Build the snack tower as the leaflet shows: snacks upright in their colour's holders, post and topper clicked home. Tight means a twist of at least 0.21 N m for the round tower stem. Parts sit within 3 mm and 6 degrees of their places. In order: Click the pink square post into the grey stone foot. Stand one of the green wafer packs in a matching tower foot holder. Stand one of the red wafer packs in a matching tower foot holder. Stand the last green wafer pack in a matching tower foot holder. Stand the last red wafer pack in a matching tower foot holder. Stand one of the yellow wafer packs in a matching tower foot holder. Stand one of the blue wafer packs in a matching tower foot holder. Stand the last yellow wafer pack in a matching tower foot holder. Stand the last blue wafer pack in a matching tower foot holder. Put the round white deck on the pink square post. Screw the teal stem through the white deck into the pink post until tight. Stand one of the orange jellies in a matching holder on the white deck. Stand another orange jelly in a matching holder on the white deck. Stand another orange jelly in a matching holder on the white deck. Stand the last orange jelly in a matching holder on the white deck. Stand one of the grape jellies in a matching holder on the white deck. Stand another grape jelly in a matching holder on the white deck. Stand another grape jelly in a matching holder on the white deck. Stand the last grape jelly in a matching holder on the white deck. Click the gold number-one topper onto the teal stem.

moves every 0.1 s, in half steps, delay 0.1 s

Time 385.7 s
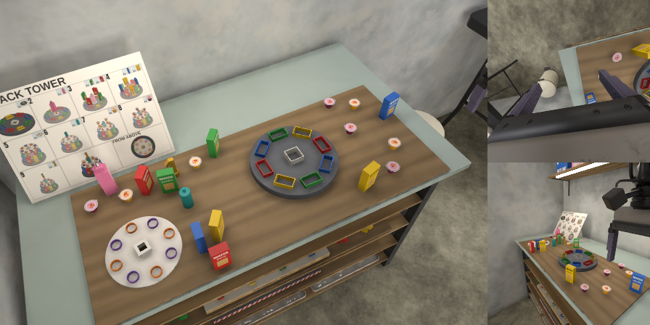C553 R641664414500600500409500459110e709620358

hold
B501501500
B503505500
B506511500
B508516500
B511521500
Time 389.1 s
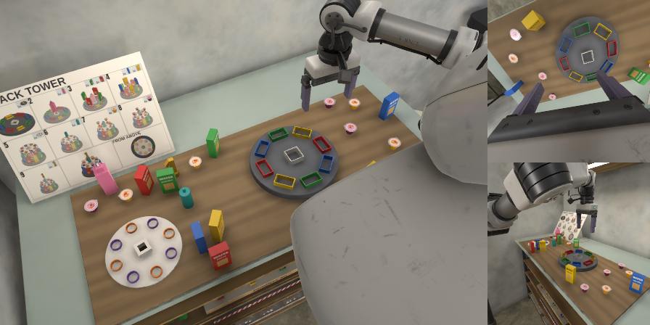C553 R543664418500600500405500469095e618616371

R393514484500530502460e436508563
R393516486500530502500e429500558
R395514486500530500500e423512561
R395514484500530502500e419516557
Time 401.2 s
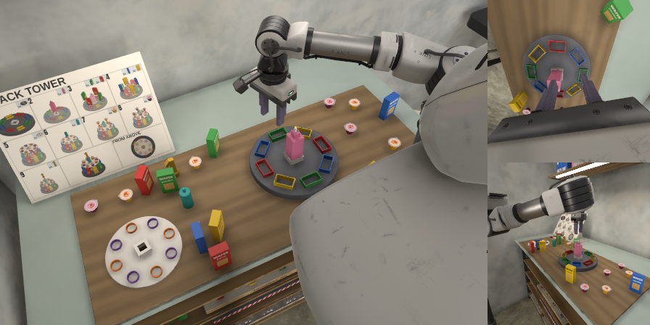C553 R511677420500600499430500572044e596625392

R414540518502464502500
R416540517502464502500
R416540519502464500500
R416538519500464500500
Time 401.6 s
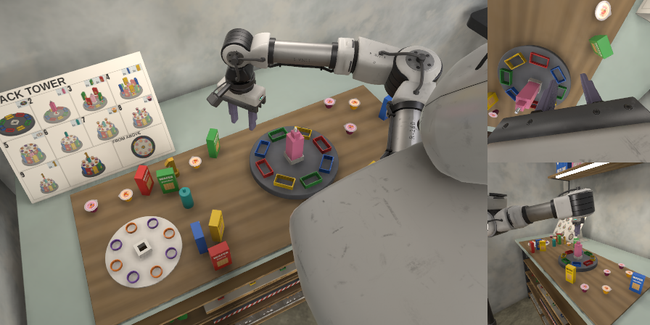C553 R492686424500600500413500550044e579631401

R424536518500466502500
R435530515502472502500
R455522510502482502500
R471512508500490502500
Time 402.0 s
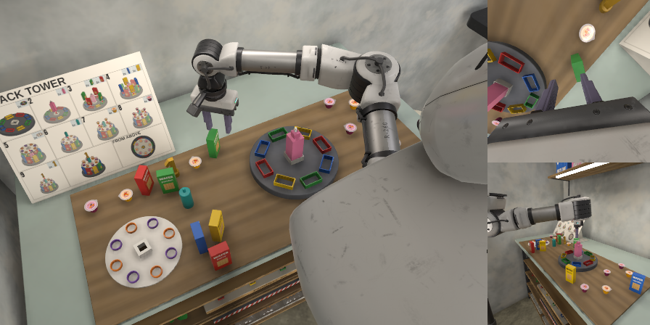C553 R476694427500600500404500527044e562636405

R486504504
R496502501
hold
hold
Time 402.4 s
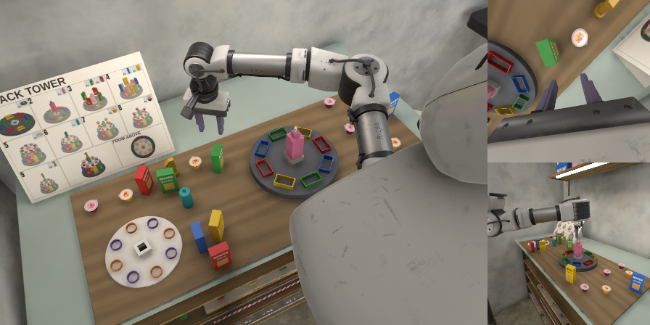C553 R471695428500600500403500522044e559637405

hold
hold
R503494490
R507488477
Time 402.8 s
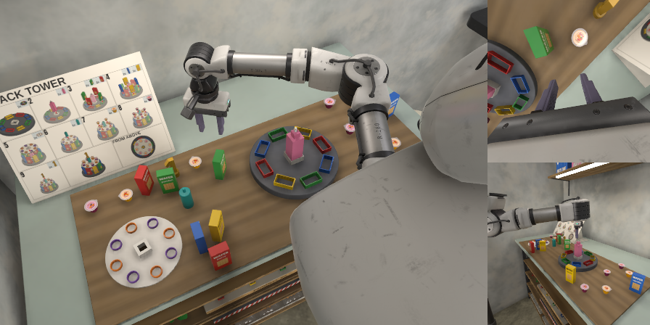C553 R472695428500600500403500523044e559637405

R514492454
R518500435500498498500
R519506431
R516506437
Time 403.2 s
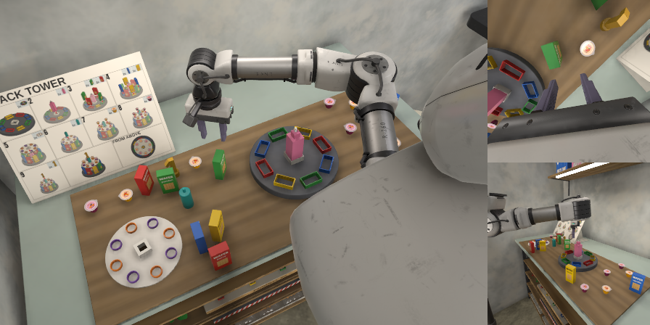C553 R474694419500600500402500522044e563635405

R512506454
R508504473
R502502488
hold
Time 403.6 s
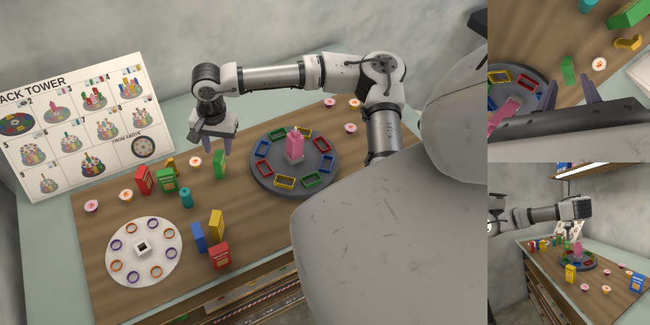C553 R477695409500600500402500522044e567635404

hold
hold
R500512500
R498522502
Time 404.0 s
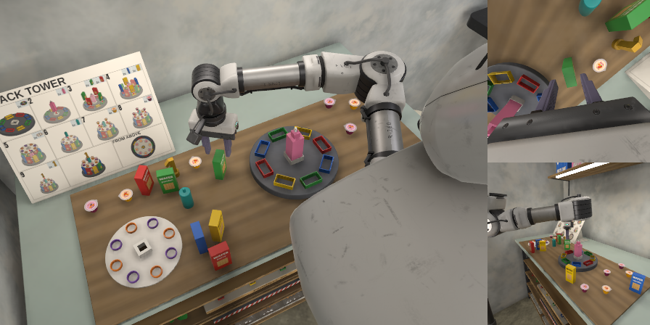C553 R477695408500600500402500522044e567635404

R498532502
R498538502
R500532500
R500520500
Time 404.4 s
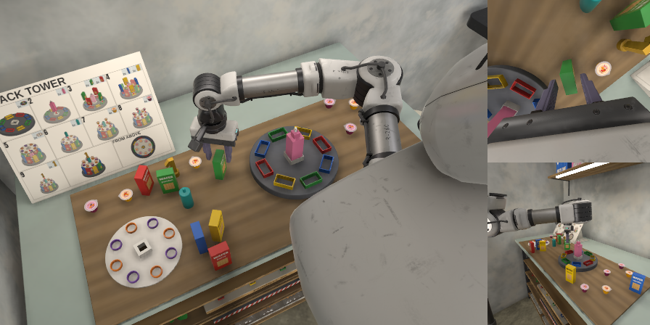C553 R476703409500600500402500522044e566638405

hold
R500502500
R500500500500500500474
hold
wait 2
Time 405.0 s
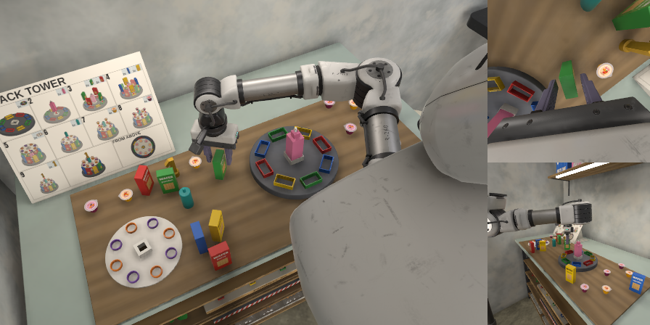C553 R476704409500600500402500522044e566639405

hold
hold
hold
hold
R500486502500500500495
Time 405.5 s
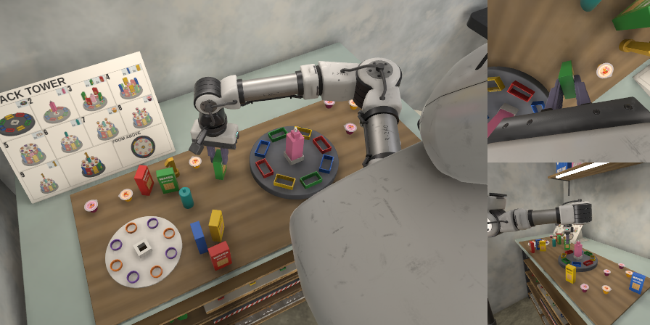C553 R476704409500600500402500522021e566639405

R507470505500506500500
R526456517500522500500
R549452532500536500500
R567460546500546500500
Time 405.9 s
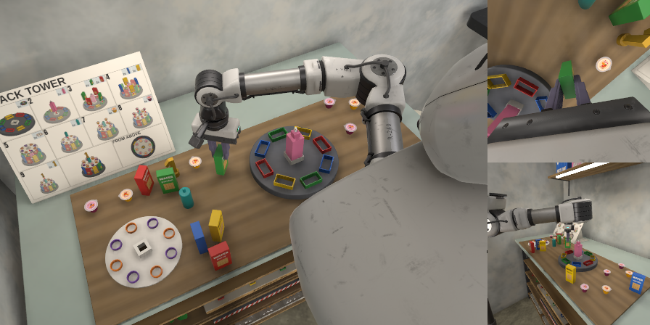C553 R479699410500600500404500529021e569636404

R578472552500548500500
R582480554500548500500
R582486554500550500500
R582490554500550500500
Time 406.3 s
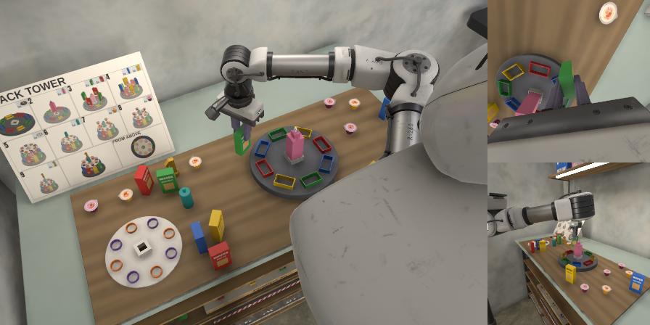C553 R495692421500600500420500560021e583632400

R580492554500548500500
R573498551500544498500
R562504542500538498500
R542510529502526500500
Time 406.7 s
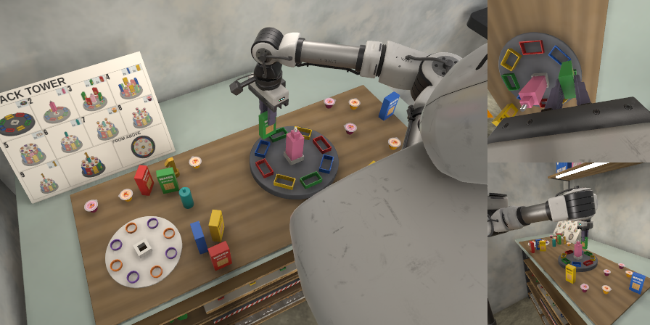C553 R512690432500600500447500585021e594631395

R522512515502512500500
R509508505500504500500
hold
R500500500
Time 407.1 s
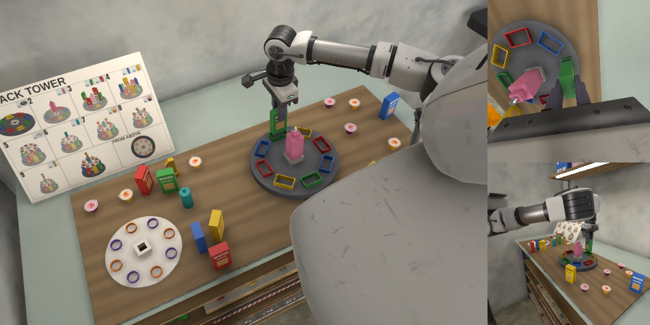C553 R519692437500600500458500591021e597632393

hold
R500502500
R500506500
R500510500
R500516500
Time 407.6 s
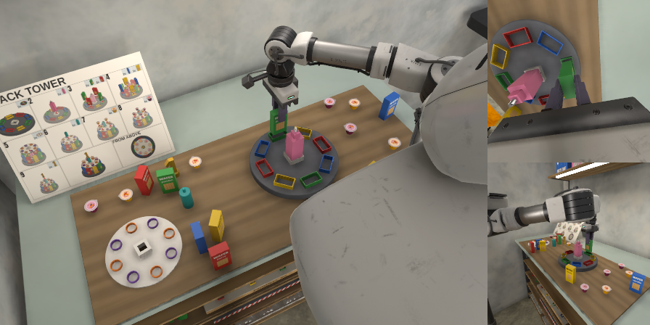C553 R519693437500600500458500591021e598632393

R500522498
R500520500
R500516500
R500510500
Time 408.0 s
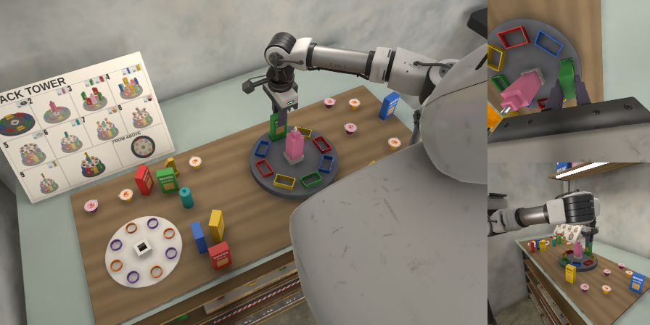C553 R519697437500600500458500591021e598634393

R500506500500500500513
R500504500
hold
hold
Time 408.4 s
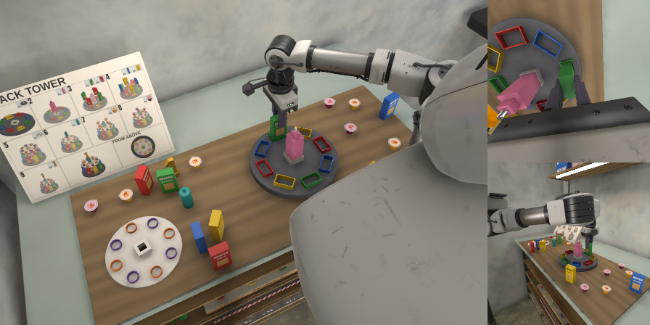C553 R519699436500600500458500591021e598635394

hold
hold
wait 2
R500484500
R500466498
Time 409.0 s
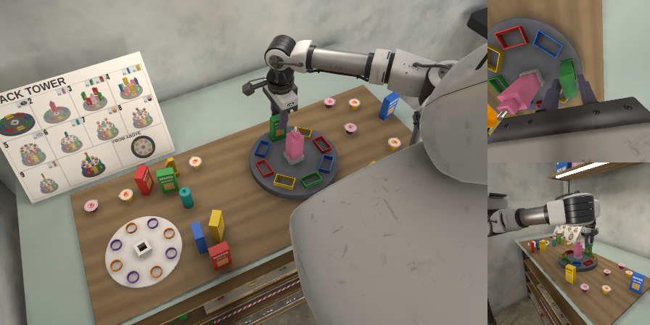C553 R519699436500600500458500591034e598635394

R497438494
R494420487500500500510
R483428460
R471452431
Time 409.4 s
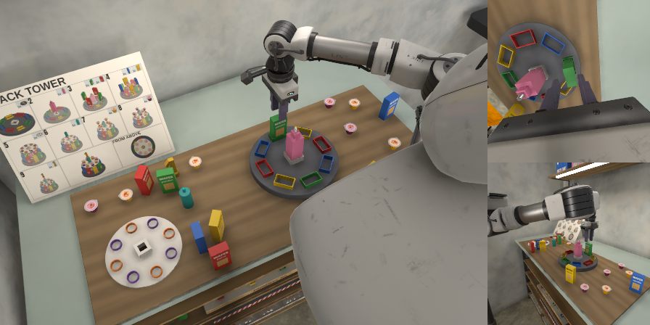C553 R518686435500600500458500591034e597628392

R466484412e497486496
R463508404e496496501
R461518404e489498506
R461520404e481496509
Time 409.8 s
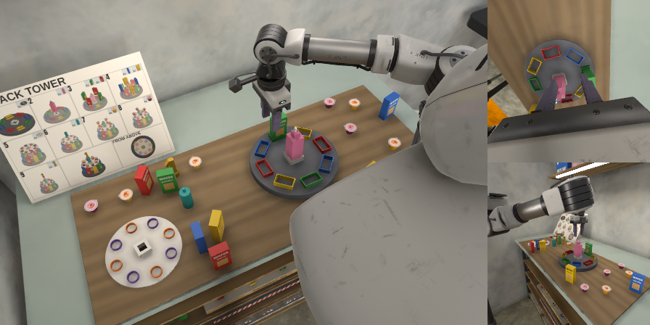C553 R511681418500600501458499591044e597624391

R461520402498502500500e475496511
R461518402
R461518402
R461518402
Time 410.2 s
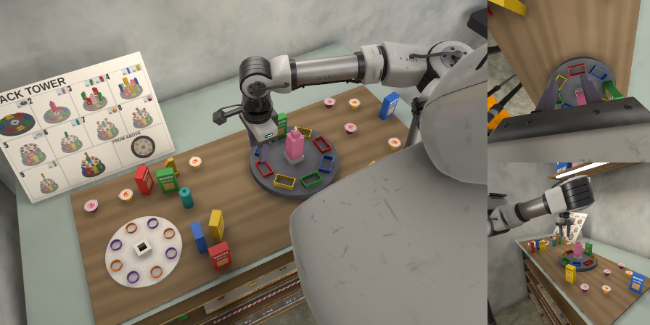C553 R502685396500600501459499591044e592623394

R461518404
R463518404
R463518404
R461518404
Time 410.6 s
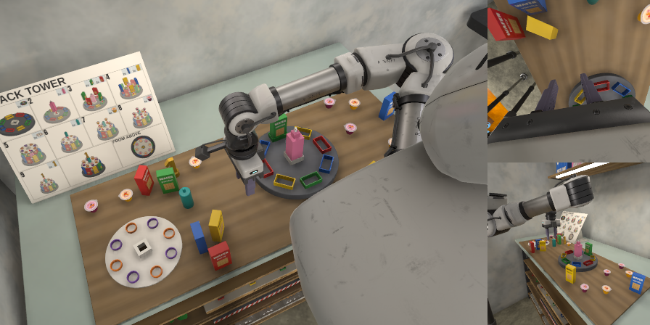C553 R493689375500600501459499591044e580620398

R459518403
R461516404500500498500e397512518
R466514414e401532517
R470514427e416522509
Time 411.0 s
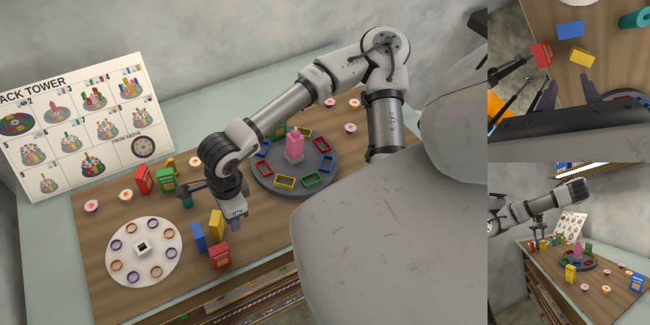C553 R485693354500600501459499591044e560620401

R479510448e439504500
R488504467e464500499
R494502485
hold
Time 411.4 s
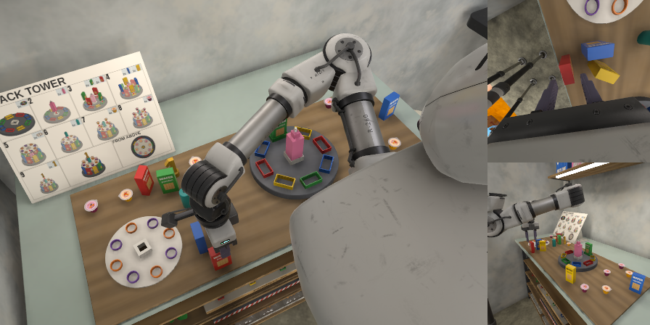C553 R480695342501600501459500591044e545622402

hold
hold
R498510500
R494522501500498500500
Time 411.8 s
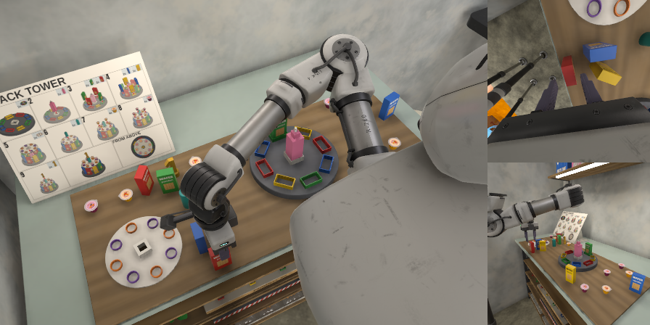C553 R479695341500600500459500591044e544622402

R494532503
R498536500
R500530500
R500518500
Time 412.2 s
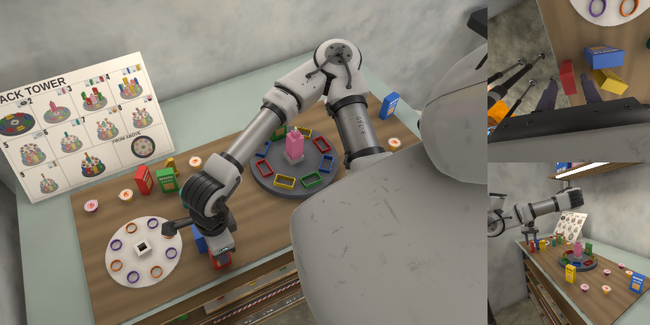C553 R479702341501600500458500591044e542625402

R500508500
hold
hold
R500500500500500502474
hold
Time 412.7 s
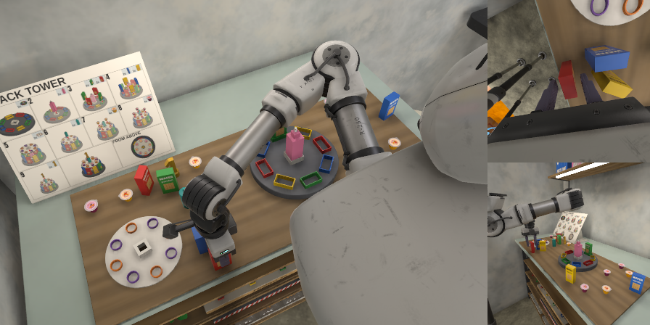C553 R479704341501600500458500591044e542626403

hold
hold
hold
hold
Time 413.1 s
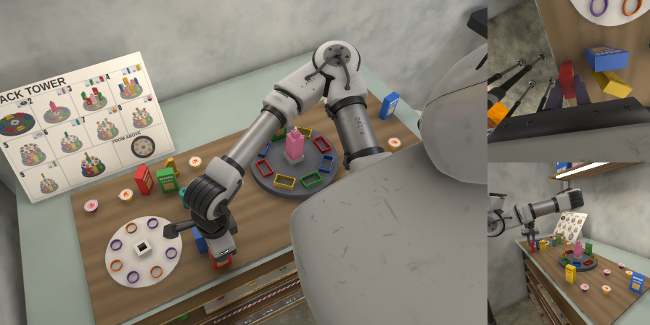C553 R479704341500600500458499591021e542626403

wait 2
R500486500500500500505
R500466500500504500500
R503440504500520500500
R503420510500538498500
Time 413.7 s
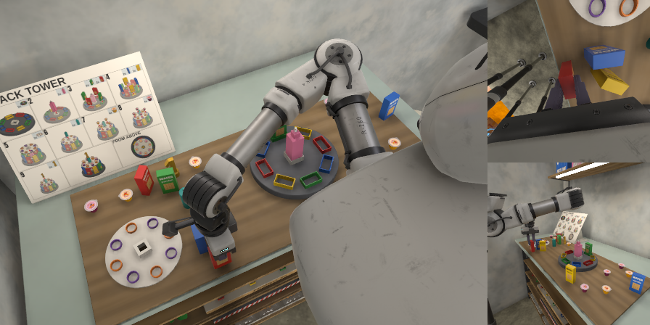C553 R479700342500600500459499591021e543625402

R511414523500548498500e542478496
R517418540500552500500e559500502
R527442563500554500500e577500500
R535470580500554498500
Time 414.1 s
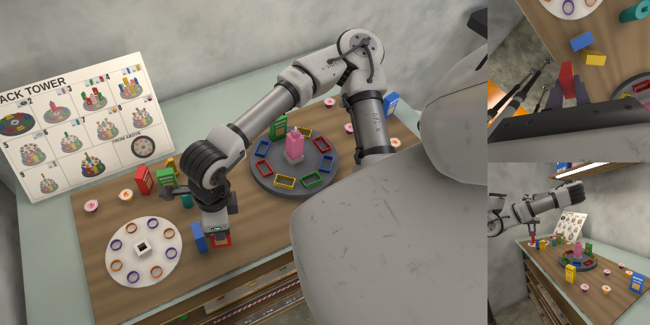C553 R481683347500600500491500600021e553620401

R538496590500552498500
R540514589500552500500
R540524589500554500500
R538526590502554500500
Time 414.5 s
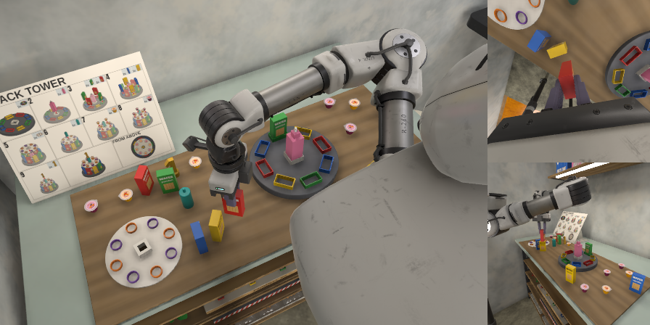C553 R489680365500600500531500595021e572620399

R538526590502552500500
R540526589502552500500
R540526589502552500500
R538524588500552500500
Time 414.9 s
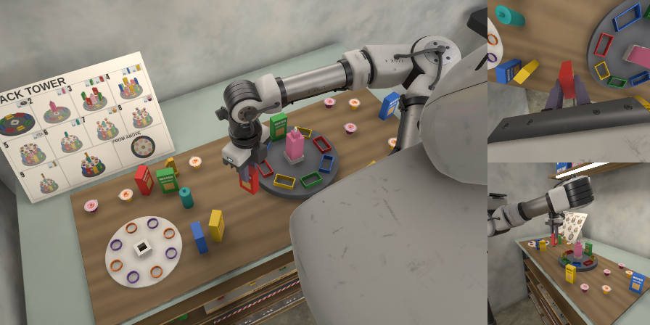C553 R498686385500600500566500575021e587622396

R535522580500546500500
R529520569502538500500e525514493
R520514548502526500500
R512508529502514500500
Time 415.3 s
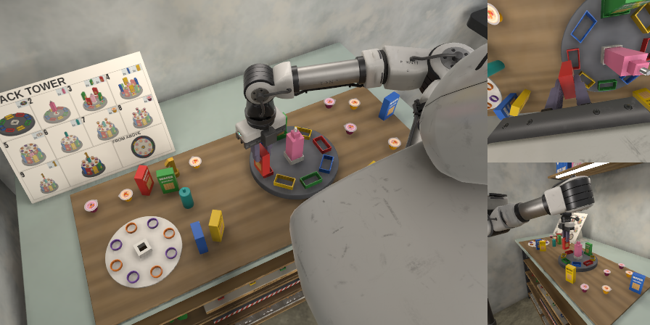C553 R506691402500600500588500548021e595625393

R506502513
R503500504500502500500
hold
hold
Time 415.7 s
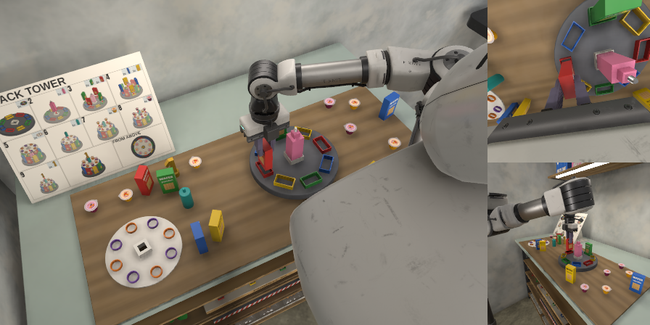C553 R507692406500600500591500542021e596625392

R496504501
R496510501
R496516501
R498520498
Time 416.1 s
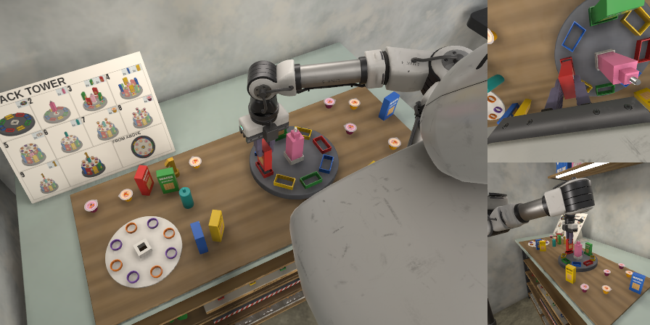C553 R507693406500600500591500542021e595626393

R500518498
R500516500
R500512500
R500506500500500500513
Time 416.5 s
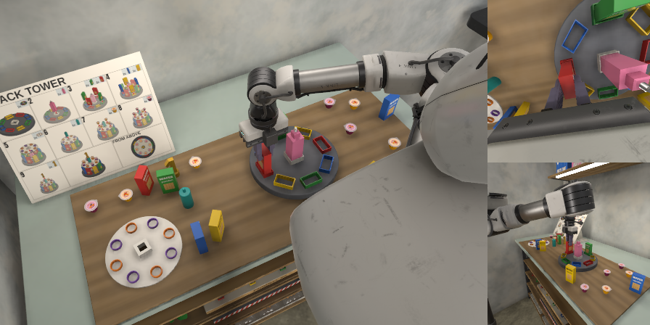C553 R507697406500600500591500542021e595628393

R500502500
hold
hold
hold
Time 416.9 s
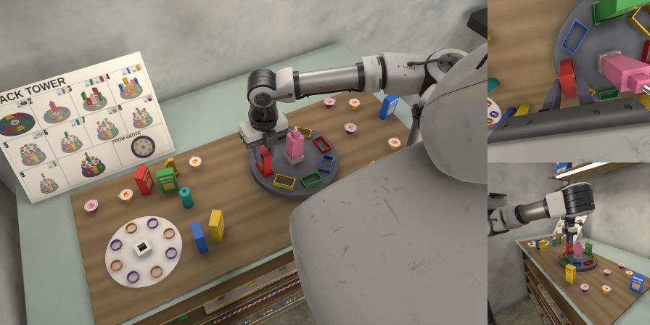C553 R507698406500600500591500542034e595628394

hold
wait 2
R500486500
R500466500500498500500
R496440499500486500500
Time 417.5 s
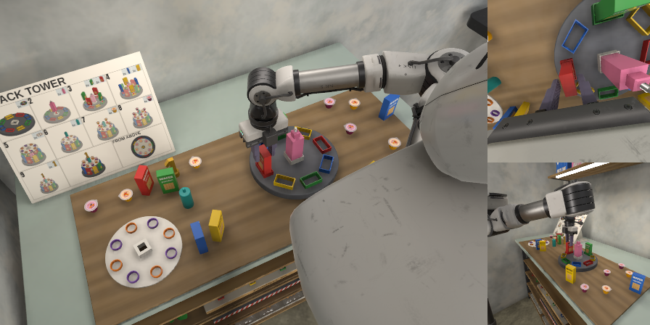C553 R507696406500600500591500542034e595627393

R486422498500474500500
R457432494500460500500
R428458489500450500500
R410492488500446500500
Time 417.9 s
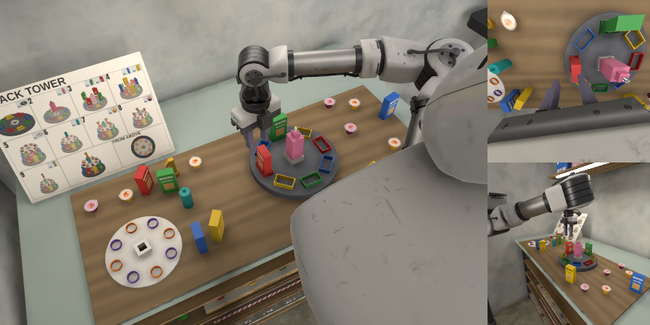C553 R500682405500600500578500562034e592622394

R403516485500444500500
R401526485500444500500
R399526487500446500500
R399526487500446502500
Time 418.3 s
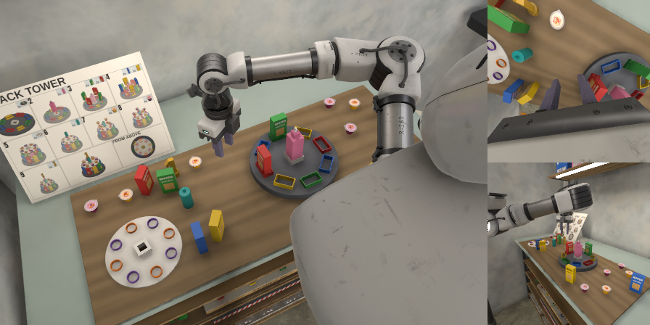C553 R479685402501600500546500589034e572625401

R401526485500446502500
R401526485502446502500
R401526487502448502500
R412524488500452502500
